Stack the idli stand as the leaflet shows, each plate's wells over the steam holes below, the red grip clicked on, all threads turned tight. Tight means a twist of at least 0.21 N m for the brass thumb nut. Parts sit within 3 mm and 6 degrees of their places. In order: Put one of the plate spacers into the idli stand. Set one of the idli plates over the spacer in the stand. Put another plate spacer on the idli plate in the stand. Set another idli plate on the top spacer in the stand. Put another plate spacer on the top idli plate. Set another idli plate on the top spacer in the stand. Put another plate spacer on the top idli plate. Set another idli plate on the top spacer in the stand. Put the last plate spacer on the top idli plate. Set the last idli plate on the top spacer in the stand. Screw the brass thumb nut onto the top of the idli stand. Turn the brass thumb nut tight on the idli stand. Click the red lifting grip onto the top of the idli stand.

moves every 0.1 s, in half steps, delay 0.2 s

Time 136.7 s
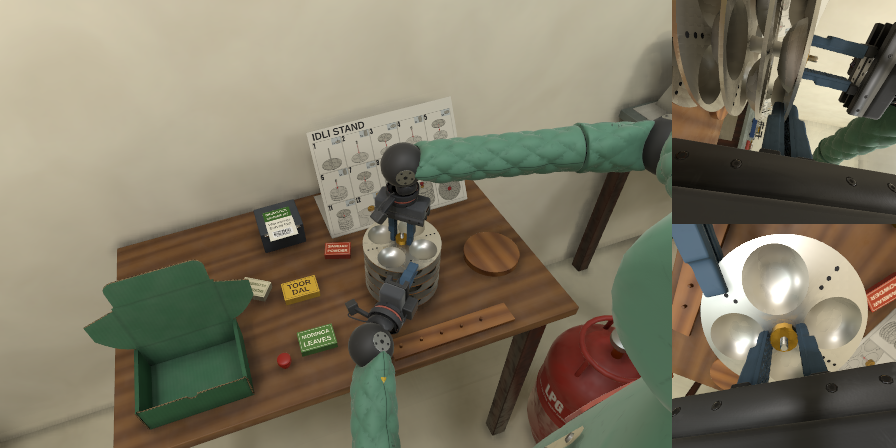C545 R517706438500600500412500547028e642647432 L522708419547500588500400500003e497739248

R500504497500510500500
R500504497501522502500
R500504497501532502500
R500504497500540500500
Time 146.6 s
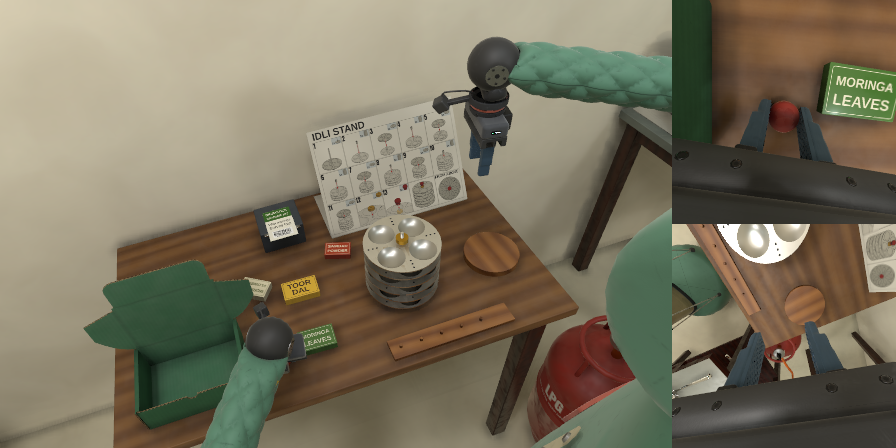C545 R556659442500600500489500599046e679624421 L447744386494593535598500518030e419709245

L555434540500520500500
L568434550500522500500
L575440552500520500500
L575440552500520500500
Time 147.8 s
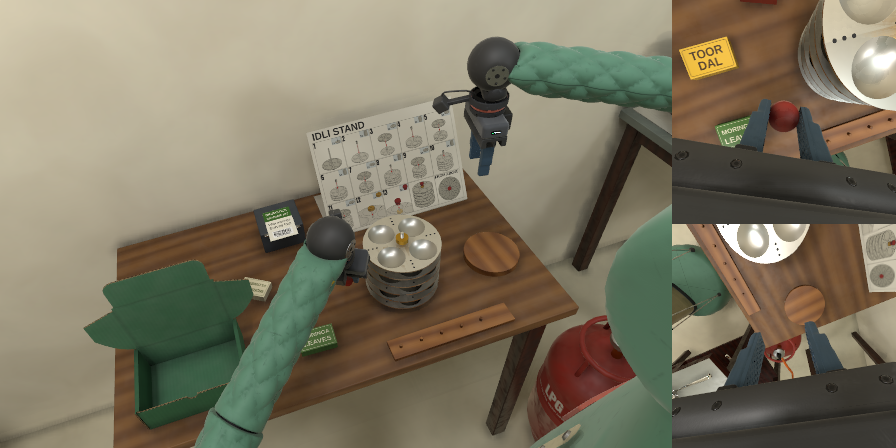C545 R556659442500600500489500599046e679624421 L488709416508593535597500477030e426703291

L578446552502520499500e548474590
L579448553500522500500e549468592
L577458553500522500500e550466586
L573472549500518500500e549472574
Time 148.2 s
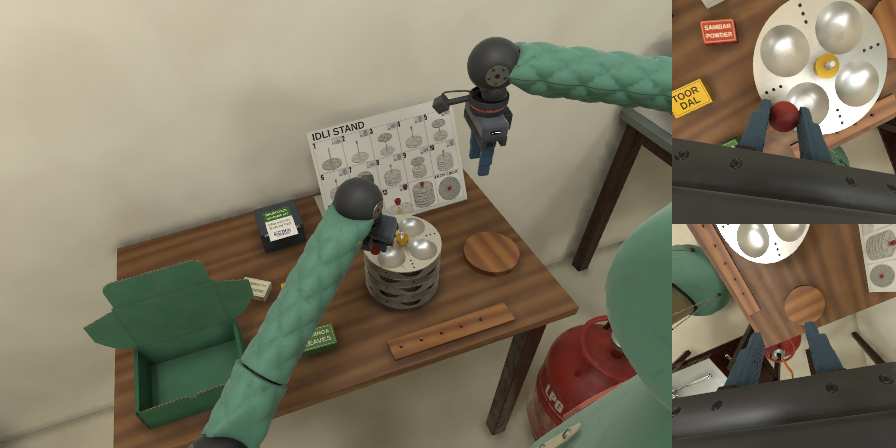C545 R556659442500600500489500599046e678624421 L504698429514593533593500463030e434698310

L553494534502512499500
L526512515502508499500
L507514502
hold
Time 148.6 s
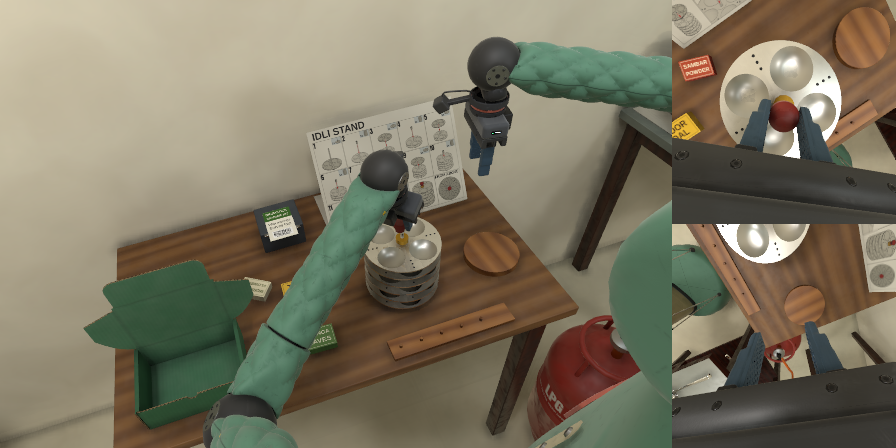C545 R556659443500600500489500599046e678623422 L517695438517593531588500452030e443693324

hold
hold
hold
L502498499
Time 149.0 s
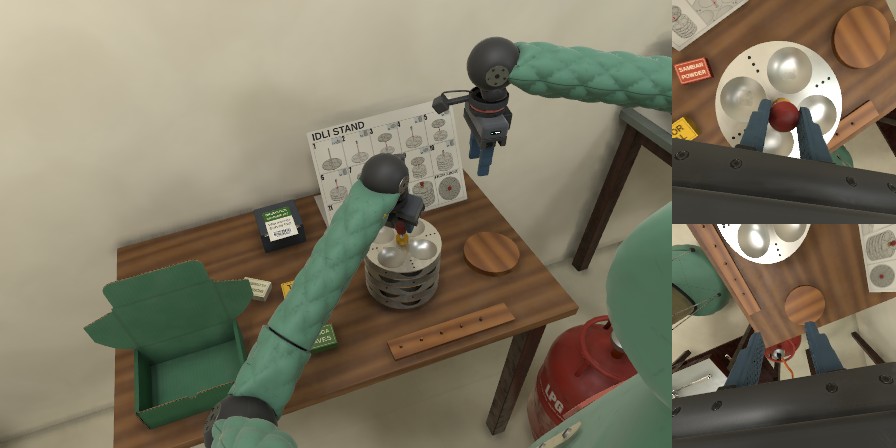C545 R556659442500600500489500599046e678623422 L517696438518593531587500451030e443693324

L502502499
L502504499
L500506497
L500508497
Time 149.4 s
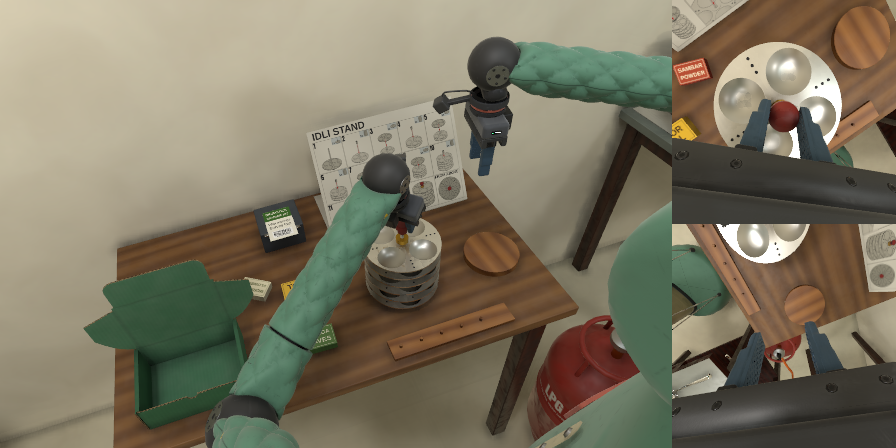C545 R556659442500600500489500599046e678623421 L518697439518593531587500451030e443693324

L499508496
hold
hold
hold
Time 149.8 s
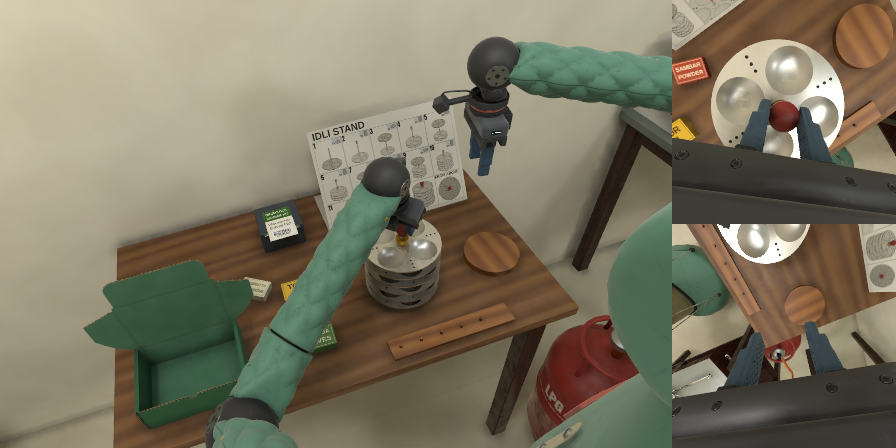C545 R556659442500600500489500599046e678623422 L518699438518593531587500451030e443694323

hold
hold
hold
L497494497
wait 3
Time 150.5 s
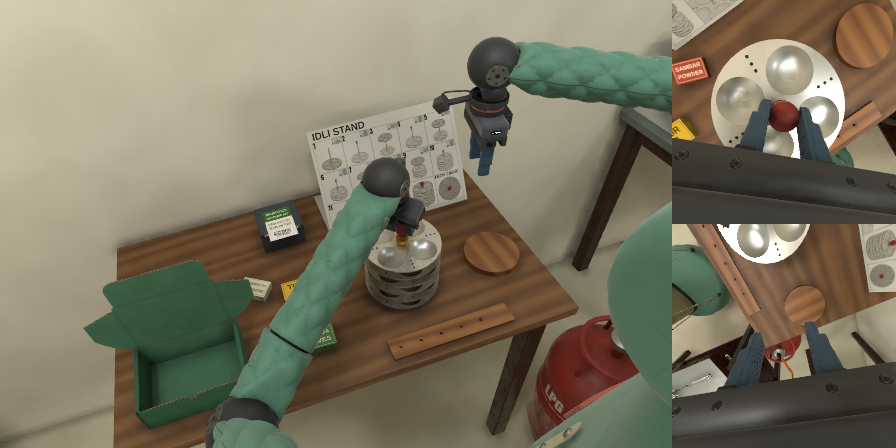C545 R556659442500600500489500599046e678623422 L518699438518593531587500451030e443694323

L500504497
L500510497
L500512497
L500512497
L500514497
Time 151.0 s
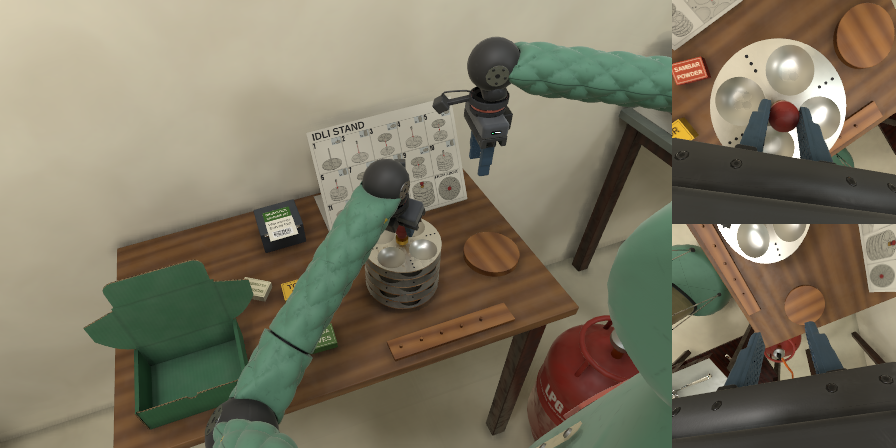C545 R556659442500600500489500599046e678623422 L518700439518593532587500451030e443694323

L500516497
hold
hold
L499508496
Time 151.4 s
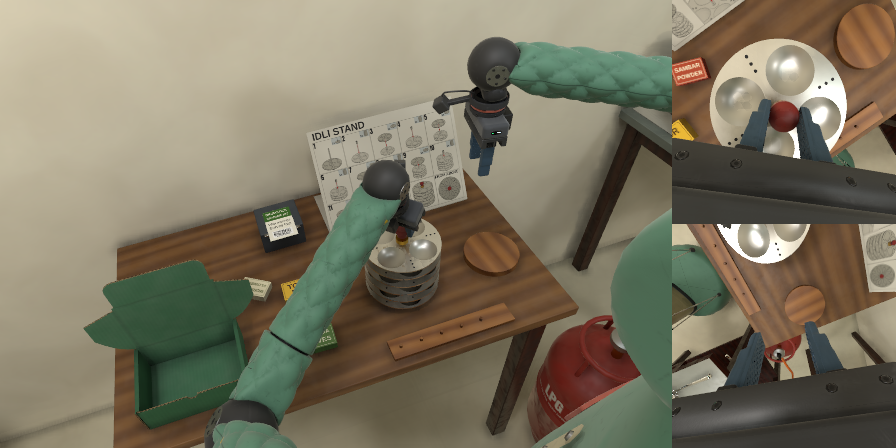C545 R556659442500600500489500599046e678624422 L518700439518593532587500451030e443694323

L499502496
L500496497
L500490497
hold
hold
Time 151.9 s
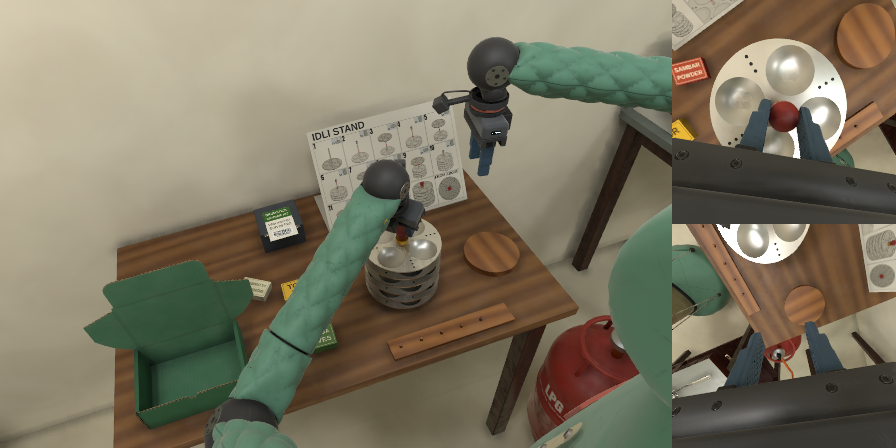C545 R556659443500600500489500599046e678624422 L518700439518593532587500451030e443694323

L500490494
hold
hold
hold
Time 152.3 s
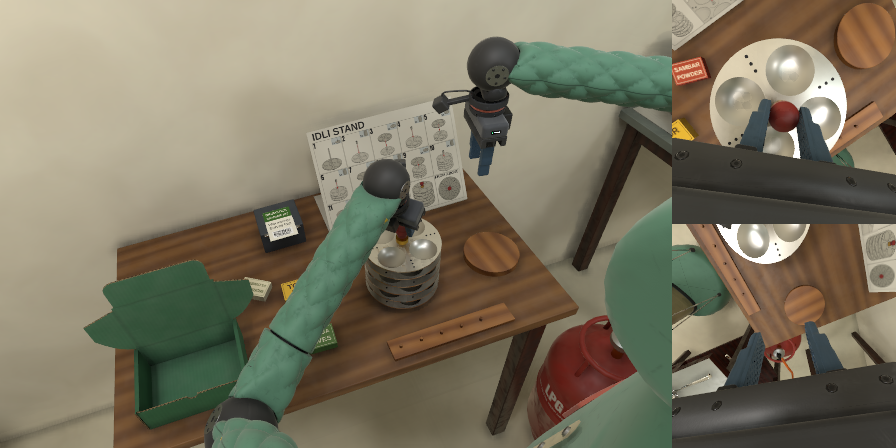C545 R556659443500600500489500599046e678623421 L518700439518593531587500451030e443694323

L499496496
hold
hold
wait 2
L500496497500500500500
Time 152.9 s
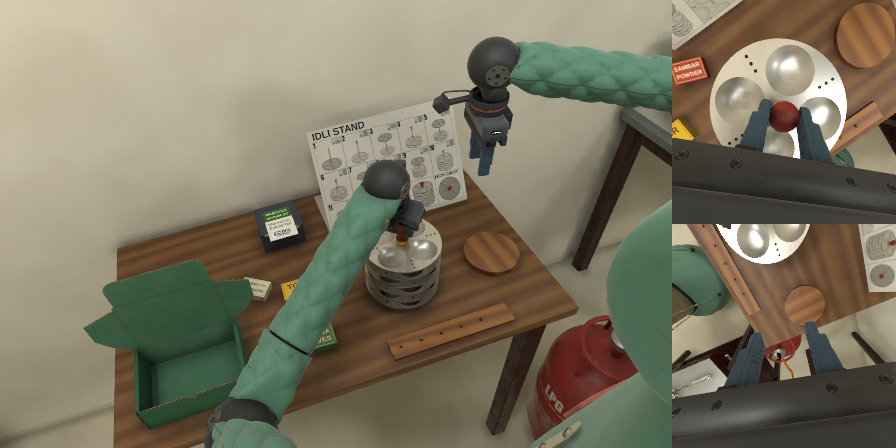C545 R556659442500600500489500599046e678623421 L518700438518593532587500451030e443694323

hold
hold
hold
L500498497500500500520
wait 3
L497494497
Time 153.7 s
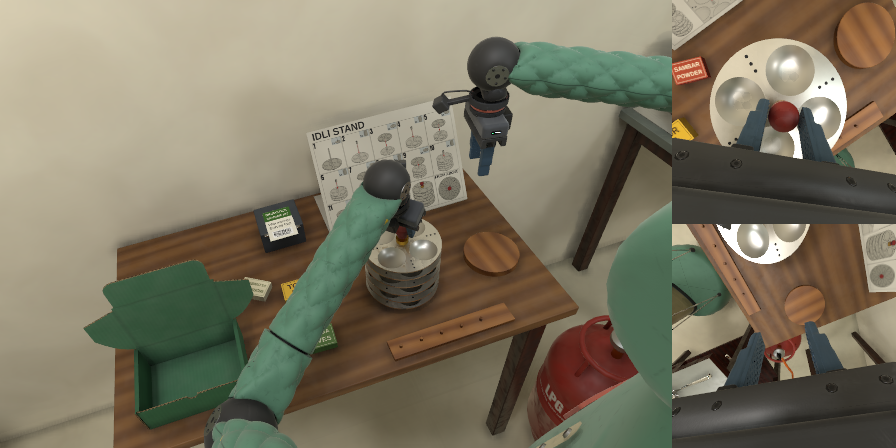C545 R556659442500600500489500599046e678623421 L518700438518593532587500451045e443694323

L497484497
L497470497
L500458497
L500452497
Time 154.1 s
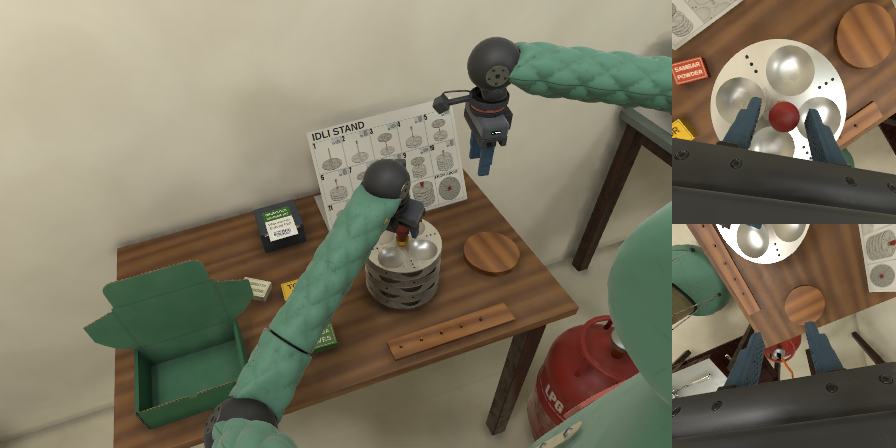C545 R556659442500600500489500599046e678623422 L518699438518593531587500451050e443694323

L500456497
L499468496
L492476499
L482476500500498500500
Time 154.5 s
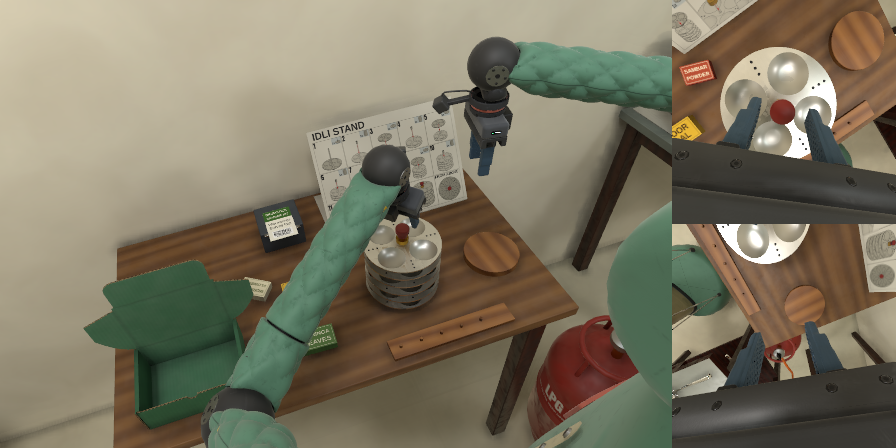C545 R556659442500600500489500599046e678623421 L518691439518593532587500451050e442690326

L464466504500496500500e495486510
L451452507500496500500
L442446509500496500500
L442446509500496500500
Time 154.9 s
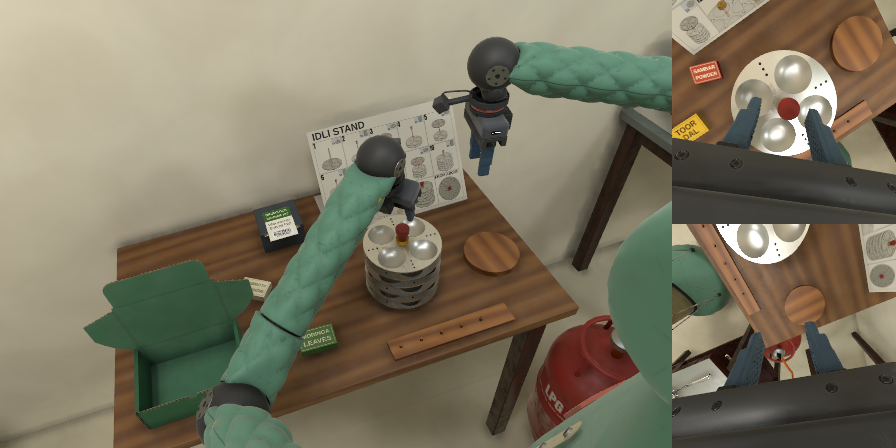C545 R556659442500600500489500599046e678623422 L514686439517593532588500452050e440688327

L455458506500496500500
L474474504
L487484500
hold
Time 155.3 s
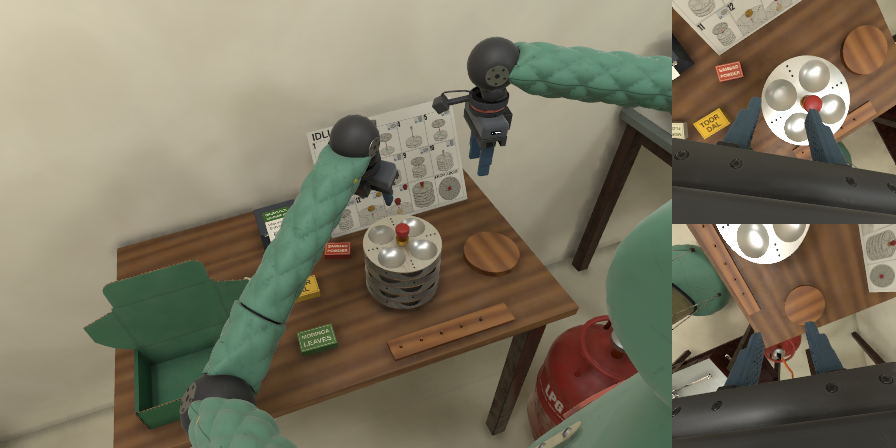C545 R556659442500600500489500599046e678623421 L503676442516593532589500455050e435683328

hold
hold
hold
hold
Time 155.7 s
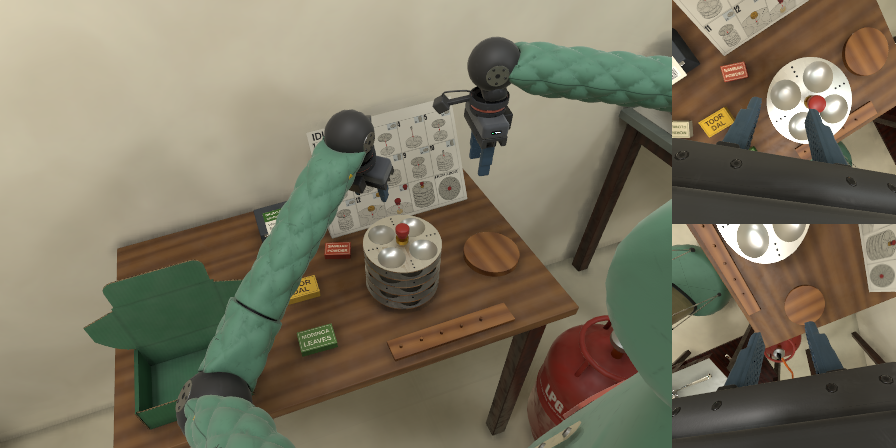C545 R556659442500600500489500599046e679623421 L502674442516593532589500455050e434682329

hold
hold
hold
hold
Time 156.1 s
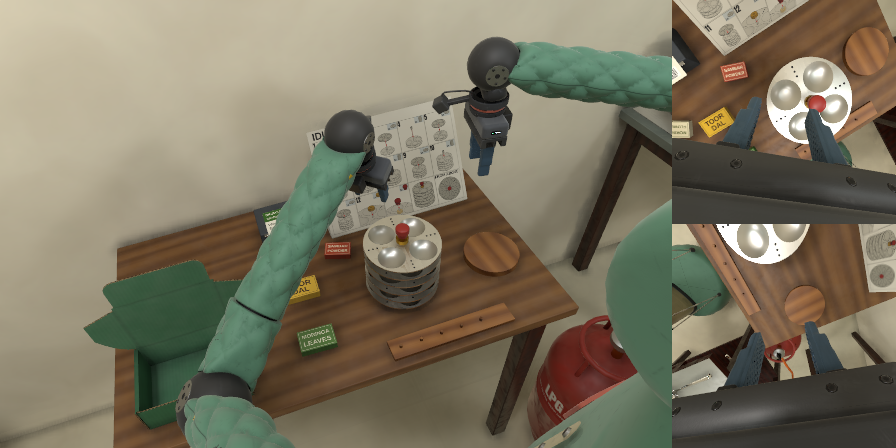C545 R556659442500600500489500599046e678623421 L501674442516593532589500455050e434682329

hold
hold
hold
hold
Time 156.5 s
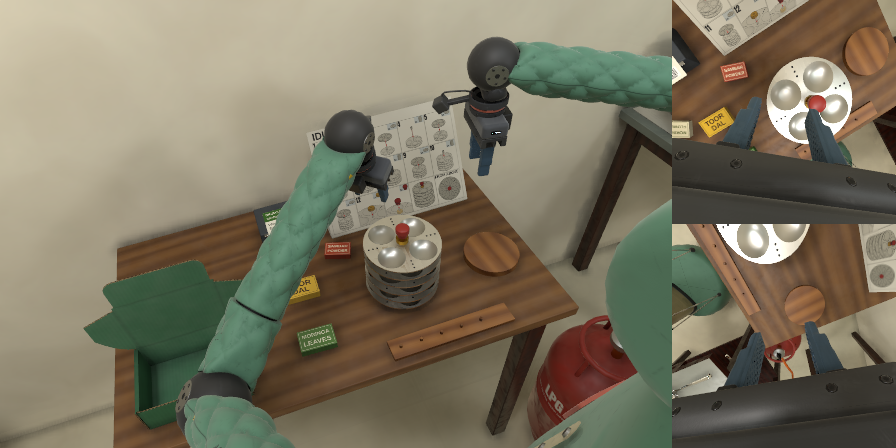C545 R556659442500600500489500599046e678623421 L501674442516593532589500455050e434682329

done
